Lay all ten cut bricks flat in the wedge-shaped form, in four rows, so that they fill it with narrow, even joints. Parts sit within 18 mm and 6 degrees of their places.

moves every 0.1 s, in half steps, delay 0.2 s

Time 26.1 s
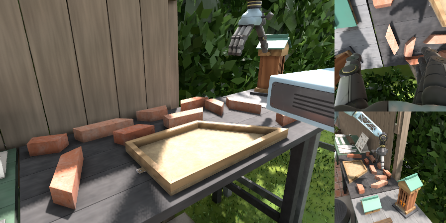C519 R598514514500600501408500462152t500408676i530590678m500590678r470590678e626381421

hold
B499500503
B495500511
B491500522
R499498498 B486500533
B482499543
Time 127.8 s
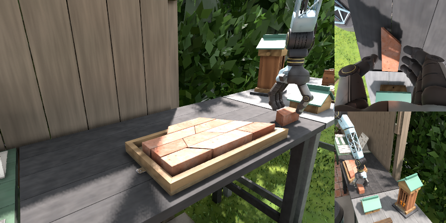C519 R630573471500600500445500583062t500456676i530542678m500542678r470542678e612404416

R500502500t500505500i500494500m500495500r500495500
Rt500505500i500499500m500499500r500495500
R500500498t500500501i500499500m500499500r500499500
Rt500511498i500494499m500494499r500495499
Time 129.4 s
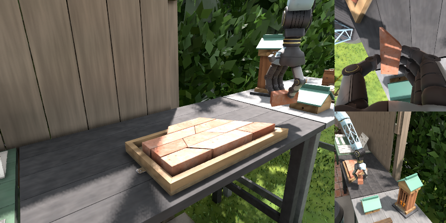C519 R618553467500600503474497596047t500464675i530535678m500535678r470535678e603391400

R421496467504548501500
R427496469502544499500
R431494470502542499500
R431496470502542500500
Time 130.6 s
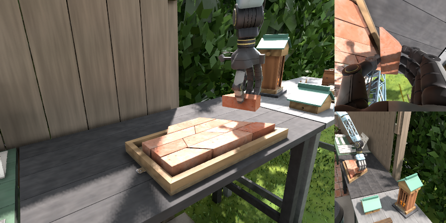C519 R571552449508599508567489573047t500464675i530535678m500535678r470535678e560390375

R429494471501544496500
R425494470501546496500
R421496469503548497500
R414496465503556495500
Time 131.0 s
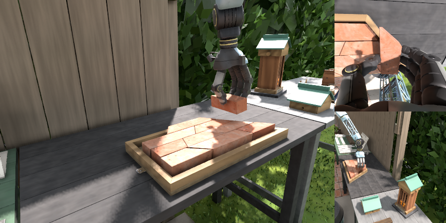C519 R556551443512599506587487548047t500464675i530535678m500535678r470535678e546395364

R402496461501562494500
R395496459499564494500
R395496459499566494500
R391496458499570494500
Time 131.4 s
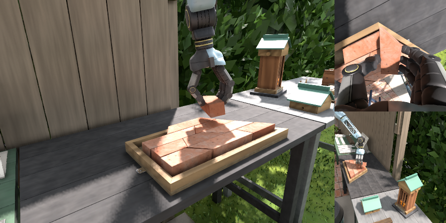C519 R536551436517599501598483507047t500464675i530535678m500535678r470535678e529405350

R387496455499570496500
R385498457497572495500
R385500457497574495500
R393510459497570495500
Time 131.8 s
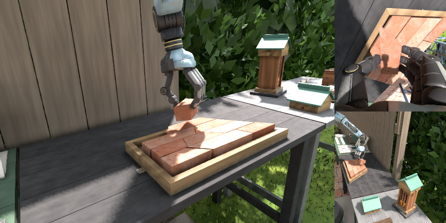C519 R512550427519598491588479457047t500464675i530535678m500535678r470535678e516418338

R406518464497560497500
R428522473496542499500
R452522485
R477514493
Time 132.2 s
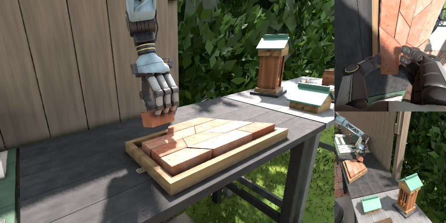C519 R489553418515597481558475422047t500464675i530535678m500535678r470535678e507430334

R492504498
R500496502
hold
hold
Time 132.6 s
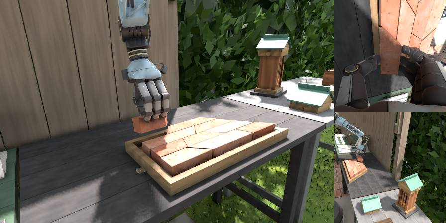C519 R484556416514597479554475420047t500464675i530535678m500535678r470535678e505434334

hold
R502496500500502500500
hold
R500500502
R495508503
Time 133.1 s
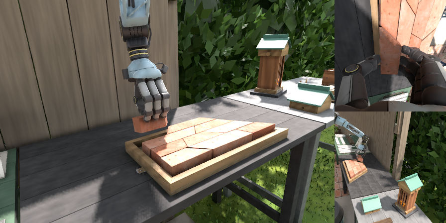C519 R484556417513597479554475420047t500464675i530535678m500535678r470535678e505433334

R495520503500500498500
R498530501
R500538500
R502540499
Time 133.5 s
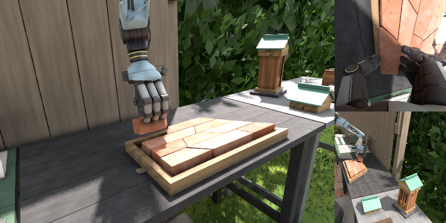C519 R483559417514597479554475420047t500464675i530535678m500535678r470535678e504435335

R502534499
R503524497
R503516497
R500510498
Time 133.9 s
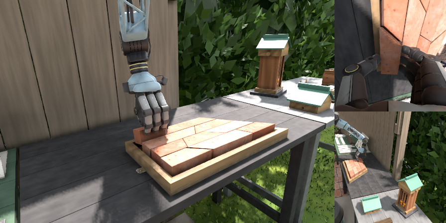C519 R484567417514597479554475420047t500464675i530535678m500535678r470535678e502440337

R500504502
hold
hold
hold
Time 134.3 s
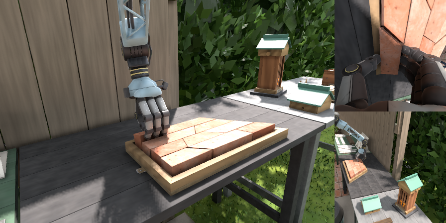C519 R484571416514597479554475420047t500464675i530535678m500535678r470535678e501442337

R500500500t500522493i500487497m500487497r500488498
R500502500t500507498i500496499m500496499r500496499
Rt500499500i500501500m500501500r500501500
hold
R498496500i500501500m500501500r500501500
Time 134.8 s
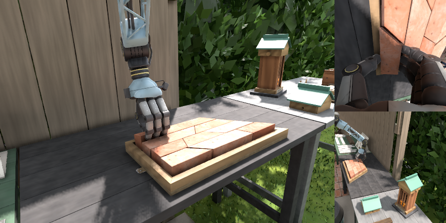C519 R484571416514597479554475420048t500463675i530535678m500535678r470535678e501442337

R500492500t500499500i500501500m500501500r500501500
R500480500t500497500i500504500m500503500r500503500e502494490
R500464500502500500500t500493500i500508500m500508500r500507500
R500440500503500503500t500490500i500511500m500511500r500510500
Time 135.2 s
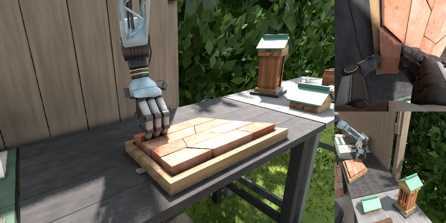C519 R484571416514597479554475420052t500461676i530537678m500537678r470537678e502442337

R502418499505500505500t500488500i500511500m500511500r500512500
R502408499511500507500t500488500i500511500m500511500r500512500
R501408496514500509500t500489500i500509500m500509500r500510500
R501408496516500510500r500506500e543438446
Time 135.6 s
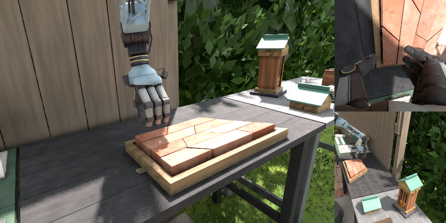C519 R484558417512598482554478419070t500453676i530547678m500547678r470546678e505434333

R502410499516500510500e543444446
R500424498514500509500e539452456
R500440498510500509500e532462466
R502460500507500504500e522476476
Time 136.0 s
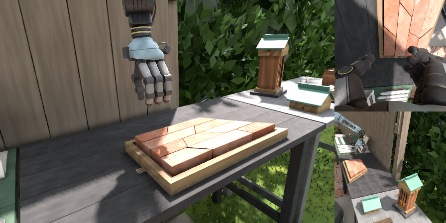C519 R484538416504600493555492417088t500443676i530555678m500555678r470555678e514420322

R500474500506500501500e514486485
R498488500e506494491
Re502498499
R501500502500500500500
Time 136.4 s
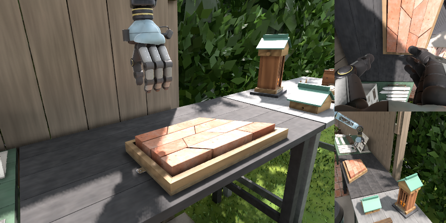C519 R484529416500600500555500417089t500443676i530555678m500555678r470555678e520414316

hold
hold
hold
hold
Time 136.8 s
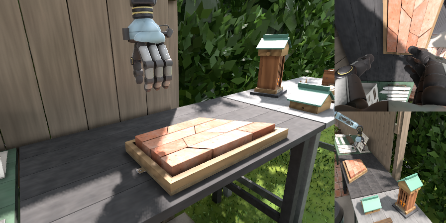C519 R484528416500600500555500417089t500443676i530555678m500555678r470555678e520413316

hold
hold
hold
hold
